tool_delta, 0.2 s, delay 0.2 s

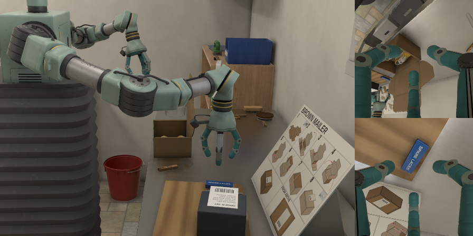R 139 491 1189, 0 100 0, 15 0 99, 64, tips 0 -40 147, 34 20 147, -35 20 146. L -148 362 1792, 26 94 -23, 23 17 96, 46, tips 0 31 147, 27 -15 146, -27 -16 147. Base. Camera 1487, 1 30 95, 100 -2 0

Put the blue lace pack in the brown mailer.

R499511548500500500499t500501500i500500500m500500500 L500500500500500500499t500500500i500500500m500500500 B500500500
